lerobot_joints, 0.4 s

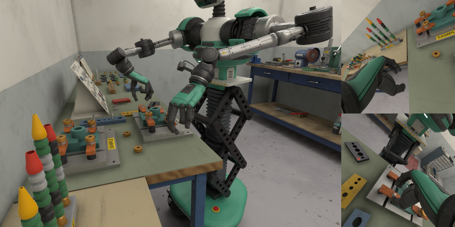R joints 77 17 -81 65 107 -104 -115, 443 -47 120, 3 1 -100, -97 25 -2, 34, tips 15 22 124, 24 71 125, 7 72 125, -10 41 64, -22 40 58. L joints 105 77 -119 110 55 -49 59, 502 361 128, 1 0 -100, -98 -18 -1, 38, tips 15 -20 124, 24 -73 125, 6 -73 125, -10 -40 66, -22 -39 59. Torso joints 345. Base. Camera 846 840 381, -51 -79 -33, -84 54 -1
{"right_j1.pos": 76.7, "right_j2.pos": 17.3, "right_j3.pos": -80.6, "right_j4.pos": 65.4, "right_j5.pos": 106.9, "right_j6.pos": -104.1, "right_j7.pos": -115.3, "right_grip.pos": 36, "right_thumb_x.pos": 15.0, "right_thumb_y.pos": 22.1, "right_thumb_z.pos": 124.2, "right_index_x.pos": 24.1, "right_index_y.pos": 71.3, "right_index_z.pos": 124.9, "right_middle_x.pos": 6.6, "right_middle_y.pos": 71.6, "right_middle_z.pos": 125.0, "right_ring_x.pos": -10.2, "right_ring_y.pos": 40.5, "right_ring_z.pos": 64.4, "right_little_x.pos": -22.0, "right_little_y.pos": 39.6, "right_little_z.pos": 57.9, "left_j1.pos": 105.2, "left_j2.pos": 76.9, "left_j3.pos": -118.7, "left_j4.pos": 109.6, "left_j5.pos": 54.7, "left_j6.pos": -49.5, "left_j7.pos": 58.7, "left_grip.pos": 40, "left_thumb_x.pos": 15.1, "left_thumb_y.pos": -20.1, "left_thumb_z.pos": 124.4, "left_index_x.pos": 23.8, "left_index_y.pos": -73.0, "left_index_z.pos": 125.4, "left_middle_x.pos": 6.1, "left_middle_y.pos": -73.4, "left_middle_z.pos": 125.2, "left_ring_x.pos": -10.0, "left_ring_y.pos": -40.1, "left_ring_z.pos": 66.4, "left_little_x.pos": -21.6, "left_little_y.pos": -38.7, "left_little_z.pos": 59.4, "t1.pos": 344.7, "forward.pos": 0.0, "left.pos": 0.0, "turn_left.pos": 0.0}

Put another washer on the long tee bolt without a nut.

{"right_j1.pos": 77.1, "right_j2.pos": 19.7, "right_j3.pos": -79.7, "right_j4.pos": 67.9, "right_j5.pos": 107.5, "right_j6.pos": -105.3, "right_j7.pos": -114.6, "right_grip.pos": 36, "right_thumb_x.pos": 14.8, "right_thumb_y.pos": 21.9, "right_thumb_z.pos": 124.2, "right_index_x.pos": 24.1, "right_index_y.pos": 71.4, "right_index_z.pos": 124.8, "right_middle_x.pos": 6.5, "right_middle_y.pos": 70.9, "right_middle_z.pos": 124.9, "right_ring_x.pos": -10.2, "right_ring_y.pos": 40.4, "right_ring_z.pos": 65.5, "right_little_x.pos": -21.7, "right_little_y.pos": 39.5, "right_little_z.pos": 58.4, "left_j1.pos": 105.2, "left_j2.pos": 76.9, "left_j3.pos": -118.7, "left_j4.pos": 109.5, "left_j5.pos": 54.7, "left_j6.pos": -49.4, "left_j7.pos": 58.7, "left_grip.pos": 40, "left_thumb_x.pos": 15.1, "left_thumb_y.pos": -20.0, "left_thumb_z.pos": 124.4, "left_index_x.pos": 23.8, "left_index_y.pos": -72.9, "left_index_z.pos": 125.5, "left_middle_x.pos": 6.2, "left_middle_y.pos": -73.8, "left_middle_z.pos": 125.1, "left_ring_x.pos": -10.1, "left_ring_y.pos": -40.2, "left_ring_z.pos": 66.6, "left_little_x.pos": -21.0, "left_little_y.pos": -39.1, "left_little_z.pos": 59.1, "t1.pos": 344.7, "forward.pos": 0.0, "left.pos": 0.0, "turn_left.pos": 0.0}
